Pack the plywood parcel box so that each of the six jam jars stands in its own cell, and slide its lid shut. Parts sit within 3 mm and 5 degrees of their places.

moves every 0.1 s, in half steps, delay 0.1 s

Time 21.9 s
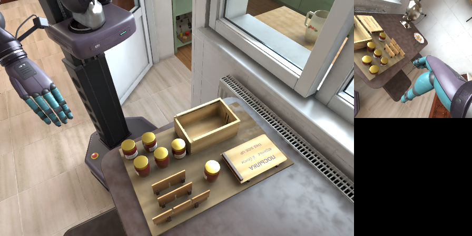C550 R416613356500600500573500431096t515488623i521606624m504606625r487607622l472604602e391502438

hold
B503503500
B512511501
R504500501 B524522501
R510500501 B534531501
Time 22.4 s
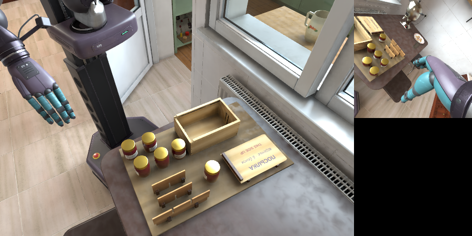C550 R422613356501600500573500432096t515488623i521606624m504606625r487607622l472604602e398502438

B539536502
B539537502
B535533502
B527526501
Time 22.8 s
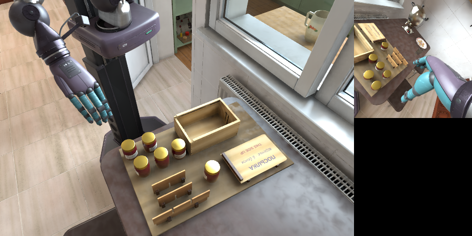C550 R447613356500600500573500432096t515488623i521606624m504606625r487607622l472604602e421502437

B516516501
hold
hold
hold
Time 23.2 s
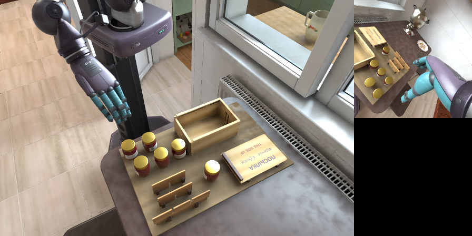C550 R452613357500600500573500432096t515488623i521606624m504606625r487607622l472604602e427502438

hold
hold
hold
hold
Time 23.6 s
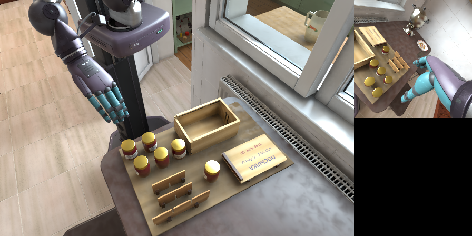C550 R452613356500600500573500432096t515488623i521606624m504606625r487607622l472604602e427502438

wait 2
Rr500497501
Ri501500500m501500500r500476499l501488505
Ri502500500m502500500r501442481l504457504
Rr502439455l507437481
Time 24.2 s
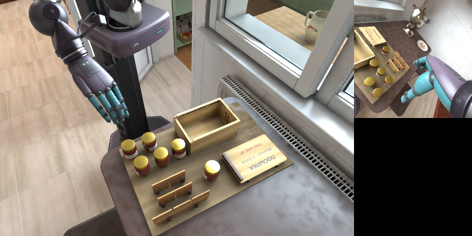C550 R452613356500600500573500432096t515488623i522605624m504606625r487592622l472598606e427502438

Ri502500500r503460449l506449456
Rl503476456
Rr501499487l500498474
Rr500499496l500500494
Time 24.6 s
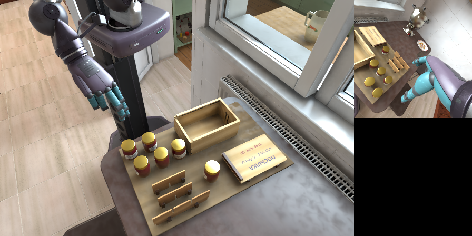C550 R452613356500600500573500432096t515488623i524605624m506606625r490539571l479538565e427502438

R504504499t500508501i500489501m500492500r500501496l500501497
R513518490500502500500t500512501i500485501m500488500
R525538477500506500500t500512501i500487500m500488500
R542562463500510500500t500512500i500489500m500488500
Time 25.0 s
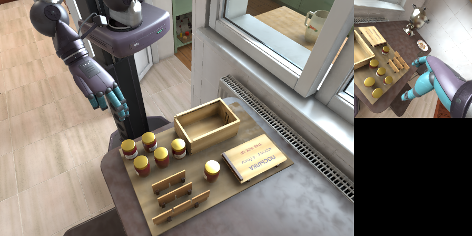C550 R454615355500600500573500432083t515497624i524593626m506597625r490540566l478539560e425504434

R556580451500514500500t500513500i500488500m500488500
R564592445500516500500t500513500i500487500m500488500
R568596441499516501500t500512500i500488500m500488500
R567598439497516500500t500511500i500488500m500488500
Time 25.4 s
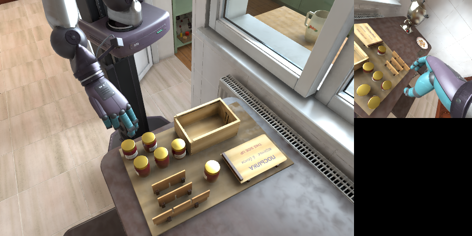C550 R463629347500600501567501426054t515512624i524579625m506583625r490540566l478539560e423512417

R570598439497516500500t500510500i500488500m501488500
R568598441497518500500t500509500i500492500m501488500
R568598441499518501500t500509500i500494500m500493500
R568598441499516501500t500508500m500494500
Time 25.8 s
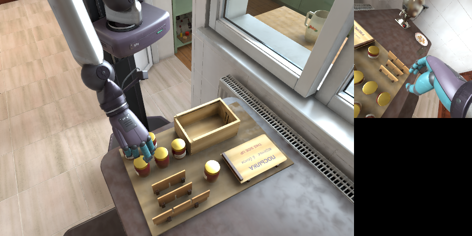C550 R474646336500600501560500420029t515523624i524566625m507568626r490540566l478539560e426526398

R568598441499516501500t500504500m500496500
R568598441497516500500t500500499i500499500m500499500
R566596441497516500500t501509497i499495498m500495498r500500499l501500498
R564592442499516499500t500502500i500499500m500498500r499500500l501500500e560598441
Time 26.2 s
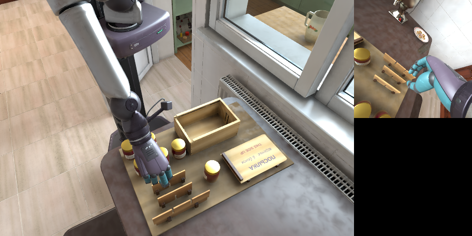C550 R486663325500600501552501415020t515528624i524563626m506564625r490540566l478539560e436542384

R560584447499516499500t501509498i499496499m500495498r500500499l501500499
R549568458497512500500t501514496i499493498m499493497r500500497l500500497
R533548471497508500500t499497501i500502500m500502500r500500501l500500501
R518524484m500505502l500500501
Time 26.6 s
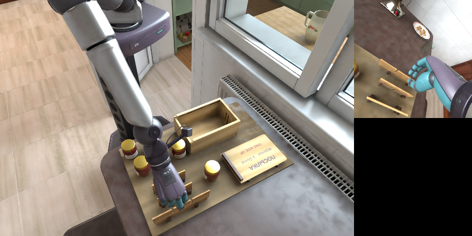C550 R495676317500600501545501411006t516538622i523559624m506559623r490540565l479539558e444553378

Rr500500502
R501500499500502500500
hold
R500498503
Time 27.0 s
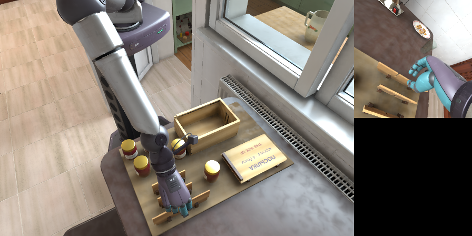C550 R497680314500600500544500410017t515531624i523563625m506563625r490540566l479539559e447557377

hold
R501508504
R501522504
R501536504
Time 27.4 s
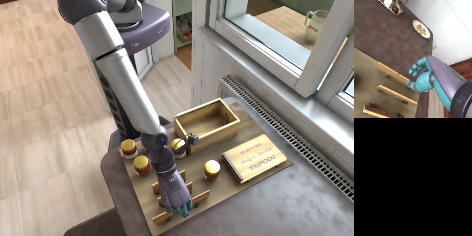C550 R497680315500600500543500410018t515530624i523563625m506564625r490540566l479539559e448558377

R500542503
R500542503
R500538503
R500526503
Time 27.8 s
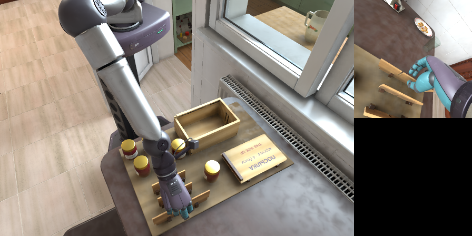C550 R498688315500600500543500410018t515530624i523563625m506564625r490540566l479539559e446565375

R499514504
hold
hold
hold
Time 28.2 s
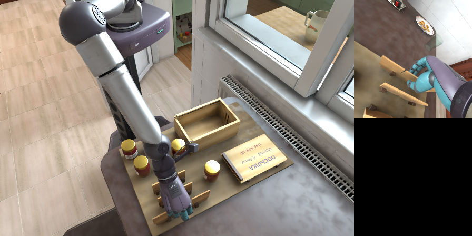C550 R497690315500600500543500410018t515530624i523563625m506564625r490540566l479539559e445567374

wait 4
R500496503t500505500i500497500m500495500
hold
Rt500505500i500496500m500495500
Rt500505500i500496500m500495500
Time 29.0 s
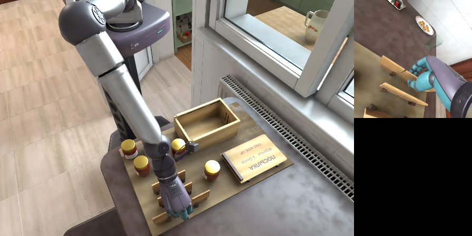C550 R498690315500600500543500410011t515534624i523561625m506559625r490540566l479539559e445567374

Rt500504500i500496500m500495500
Rt500504500i500496500m500495500
Rt500505500i500496500m500494500
Rt500499500i500496501m500499500
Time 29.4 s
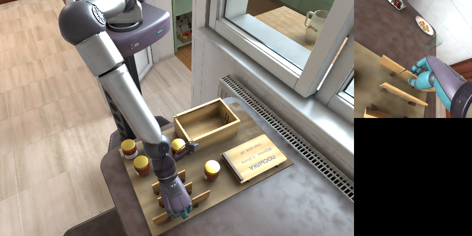C550 R498690315500600500543500410003t515538625i524556625m506555626r490540566l479539559e445567374

Ri500496500m500500499
Rt501505498i500499499m500497498
Rt501513496i499498498m499493497r500500499l500500499
Rt502519494i499496498m499491497r500500497l500500497
